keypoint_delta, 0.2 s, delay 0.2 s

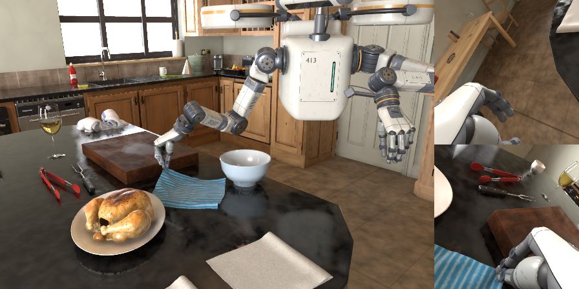R -194 447 1163, -4 100 0, -97 -4 24, 0, tips 14 42 126, 21 48 125, 8 50 126, -10 43 56, -22 42 51. L 473 340 922, 4 100 2, -3 -2 100, 30, tips 15 -24 124, 24 -70 125, 6 -70 125, -10 -40 66, -21 -39 60. Camera 511, -1 31 95, 100 2 0

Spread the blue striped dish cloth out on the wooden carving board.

R465486550498500501498500502t503527489i499489495m496488493r500500500l501500500 L500500500t500500500i500500500m500500500r500500500l501500499
